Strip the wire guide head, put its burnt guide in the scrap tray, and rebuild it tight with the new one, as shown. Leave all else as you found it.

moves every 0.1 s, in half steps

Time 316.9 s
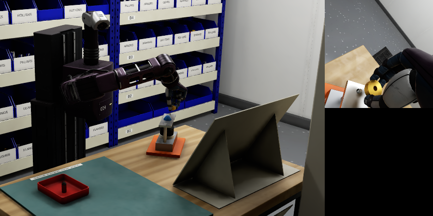C518 R514654722501600500548500588019t513521605i520553605m505551606r491535547l482535543e444627685

R485516508
R494506504
R499500504
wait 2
R499500502
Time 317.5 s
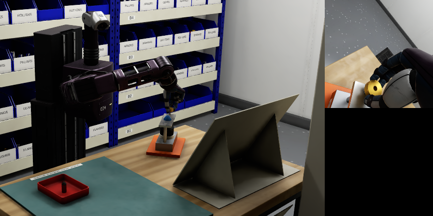C518 R513655722500600500548500588019t513521605i520553605m505551606r491535547l482535543e443628684

R497502503
R497504503
R499508502498500499500
R499510502
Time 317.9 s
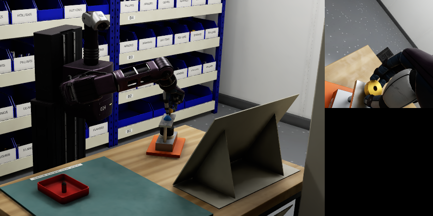C518 R513657722500600500548500588019t513521605i520553605m505551606r491535547l482535543e442628684

R499510502
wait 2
Rt501513497i499494498m500494498r500501500
Rt501514496
R499500502500502500500t501517496i498492498m500492497
